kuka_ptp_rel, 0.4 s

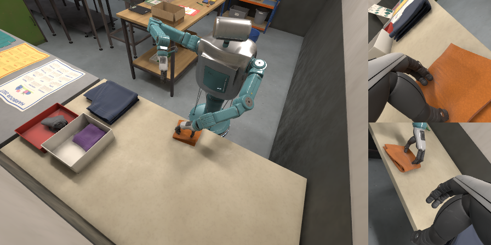R joints 146 70 -111 127 94 -60 26, 489 -230 971, 3 2 -100, 84 54 3, 60, tips 15 9 124, 21 85 125, 4 84 125. L joints 91 12 -57 46 87 -75 -51, 683 72 826, 0 -1 -100, -25 97 -1, 61, tips 15 -9 124, 21 -85 125, 4 -84 125. Torso joints 157. Base. Camera 1210 332 1684, -55 -29 -79, -55 83 7

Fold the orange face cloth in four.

L: PTP_REL {A1 0.80, A2 -2.35, A3 0.47, A4 -3.67, A5 1.71, A6 -3.70, A7 -8.17}
L: GRIP(61.2)
L: SET_thumb({thumb_x 1.3, thumb_y -0.3, thumb_z 0.7})
